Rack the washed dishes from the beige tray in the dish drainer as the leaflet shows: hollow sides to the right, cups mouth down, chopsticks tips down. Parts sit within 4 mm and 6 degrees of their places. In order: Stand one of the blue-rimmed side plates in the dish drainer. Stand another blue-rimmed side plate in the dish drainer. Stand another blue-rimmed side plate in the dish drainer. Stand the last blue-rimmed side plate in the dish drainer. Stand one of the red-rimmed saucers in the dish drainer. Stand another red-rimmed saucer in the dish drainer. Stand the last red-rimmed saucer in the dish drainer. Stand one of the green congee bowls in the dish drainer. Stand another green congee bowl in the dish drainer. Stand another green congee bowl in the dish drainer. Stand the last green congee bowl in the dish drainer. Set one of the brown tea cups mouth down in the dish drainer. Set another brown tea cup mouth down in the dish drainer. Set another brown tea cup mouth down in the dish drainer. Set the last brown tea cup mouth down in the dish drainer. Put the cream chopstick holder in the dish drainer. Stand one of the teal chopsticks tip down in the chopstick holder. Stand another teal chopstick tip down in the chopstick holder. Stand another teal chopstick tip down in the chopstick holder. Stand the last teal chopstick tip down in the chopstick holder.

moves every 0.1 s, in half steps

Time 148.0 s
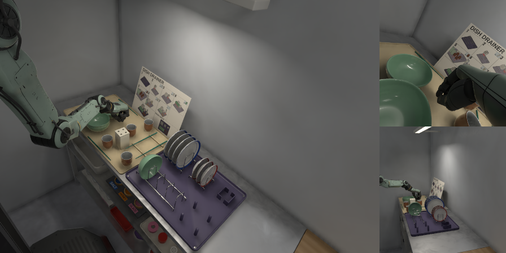C539 R433719515509598515551482584000t520551648i530563650m508561650r487548575e405645397

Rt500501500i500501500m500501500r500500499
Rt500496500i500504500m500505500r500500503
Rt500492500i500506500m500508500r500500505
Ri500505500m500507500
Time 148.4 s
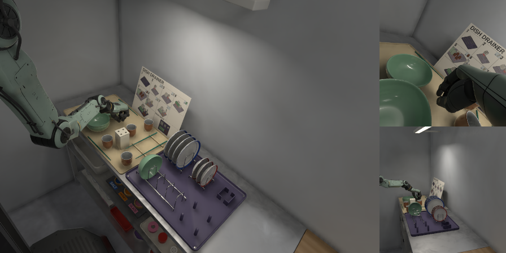C539 R433719515509598515551482584002t520546648i530567650m508567650r487548578e405645397

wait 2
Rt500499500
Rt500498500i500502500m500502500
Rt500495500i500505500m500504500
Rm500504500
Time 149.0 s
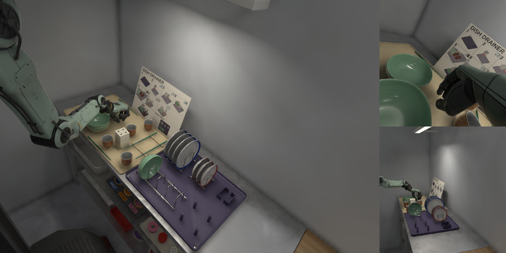C539 R433719515509598515551482584011t520541649i531571650m508572650r487548580e405645397

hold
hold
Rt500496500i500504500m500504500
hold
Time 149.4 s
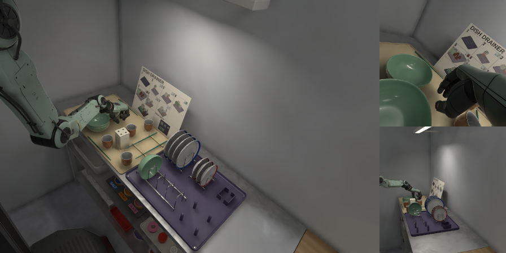C539 R433719515509598515551482584020t519536648i531576650m508576650r487548580e405645397

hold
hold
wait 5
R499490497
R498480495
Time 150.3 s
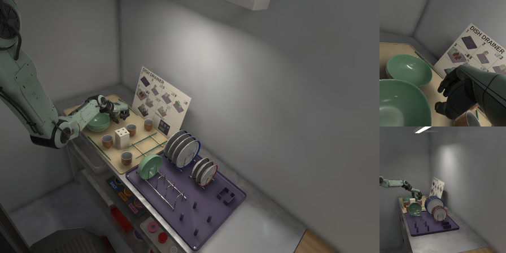C539 R433718515509598515551482584024t519534648i531578650m508578650r487548580e405645396

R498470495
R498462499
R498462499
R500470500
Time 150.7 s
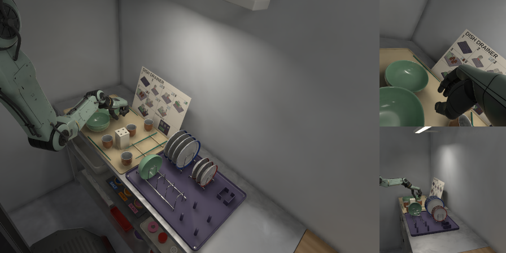C539 R432710514509598515551482584024t519534648i531578650m508578650r487548580e405646394

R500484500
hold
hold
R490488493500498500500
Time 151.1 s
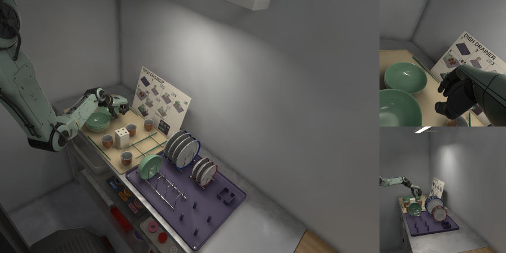C539 R432708514509598515551482584024t519534648i531578650m508578650r487548580e405646393

R476474485500496500500
R467476476500494500500
R460484473500494500500
R447492462499494502500
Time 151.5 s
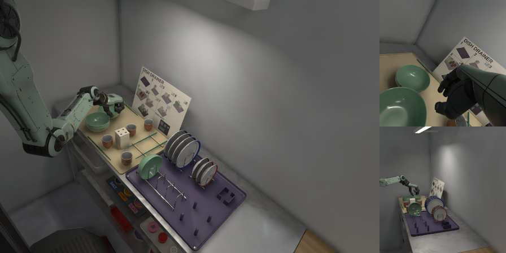C539 R425704509509598515548482586024t519534648i531578650m508578650r487548580e403647387

R433494454499494502500
R422500446500494500500
R416506443500494500500
R423508447499494502500
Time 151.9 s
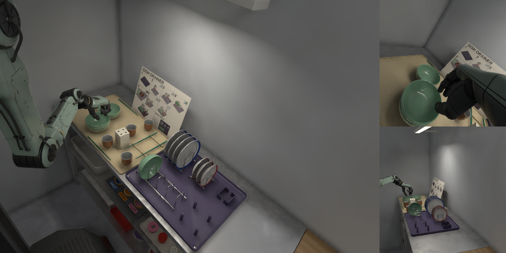C539 R409703498508598516544482588024t519534648i531578650m508578650r487548580e402648374

R436508457499492502500
R453508469497492501500
R470506479497494501500
R485504491
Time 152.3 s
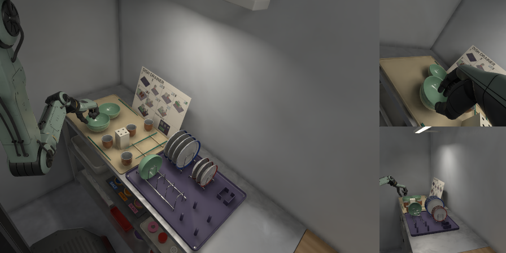C539 R398705490508598516540483590024t519534648i531578650m508578650r487548580e403648368

hold
hold
hold
R500516500
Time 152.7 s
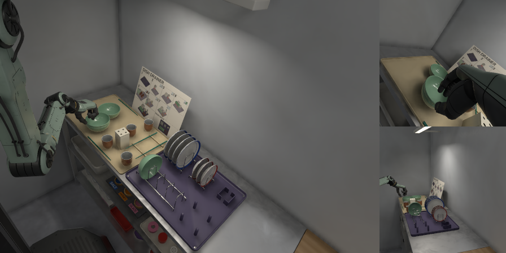C539 R397705490507599516540483590024t519534648i531578650m508578650r487548580e403648368

R501534498
R501540498
R500538500
R501528503
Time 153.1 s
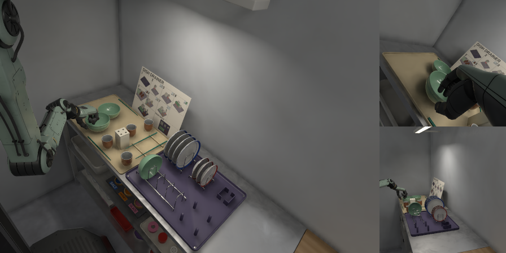C539 R397714490507599515540483590024t519534648i531578650m508578650r487548580e403648369

R503516504
R503506504
hold
R500500500
Rt500502500i500499500m500499500
Rt500505500i500496500m500495500
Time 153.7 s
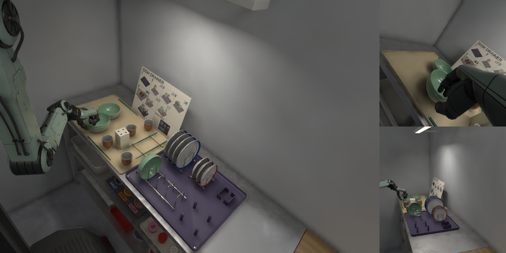C539 R397715490507599515540483590023t519535649i531578650m508577650r487548580e402648370

hold
Rt500504500i500496500m500495500
Rt500504500i500496500m500495500
Ri500496500m500495500
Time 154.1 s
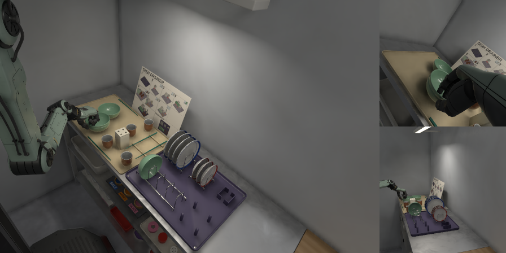C539 R397715490507599515540483590011t520541649i531572650m508571650r487548580e402648370

Rt500504500i500495500m500495500
Rt500504500i500495500m500495500
Rt500504500i500495500m500500499
Rt500504500i500495500m500501499
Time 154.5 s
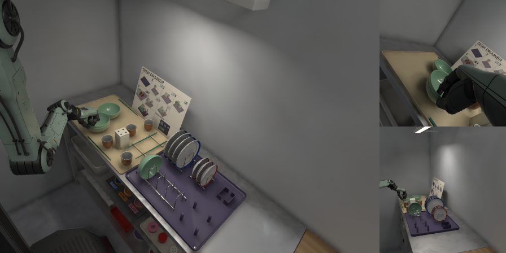C539 R397715491507599516540483590004t520545649i531567650m508568650r487548580e402648370

Rt499500500i500499500m500499500
Rt500506498i499496498m500495499r500500499
Rt501512495i498493497m499492497r500500496
Rt502517494i498491497m499491496
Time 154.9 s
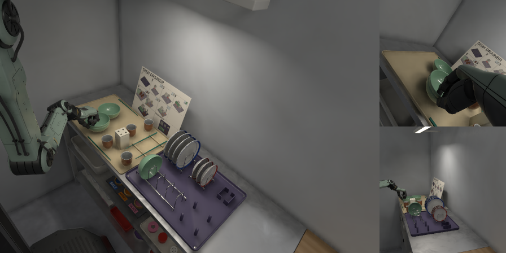C539 R397715490507599515540483590001t520546648i530566650m508567650r487548577e402648370

Ri498492497r500500496
Rr500500497
Rr500500497
Ri499492497r500500497
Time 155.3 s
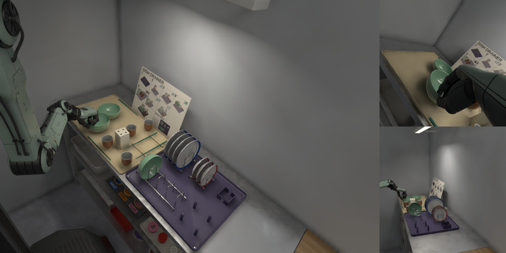C539 R397715490507599516540483590000t520547648i530566650m508566650r487548573e402648370

Rr500501497
R500498500
R500488500497500501500r500501497
R501476503495500502500
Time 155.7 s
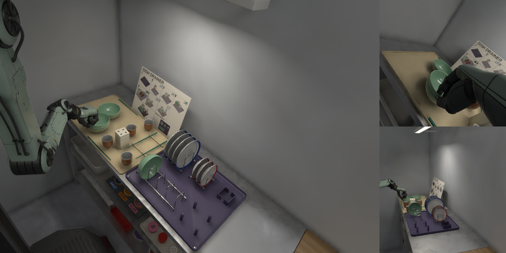C539 R397714490507599514540484590000t520547648i531566650m508566650r487550570e402648370

R502468505489500506500
R503464508482500509500r500502499
R504460511475500511500
R505460513468500512500
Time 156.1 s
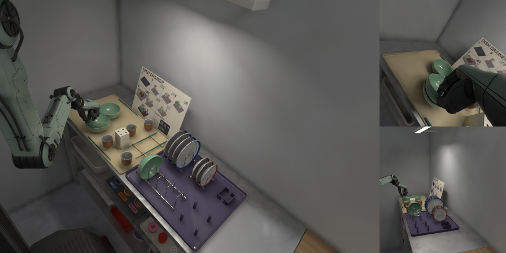C539 R398706491500600499540501591000t520547648i531566650m508567650r487551568e401648375

R506462516466500515500
R507464519466500515500
R509466519466500515500m499490495r499500499
R509468519466500515500
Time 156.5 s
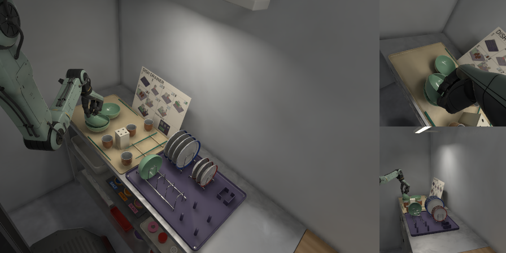C539 R399699494488596474539529588000t520548648i531566650m508567650r486552568e401646393

R508468517465500514500
R506466516465500513500
R505466513467500513500
R506464507470502517500
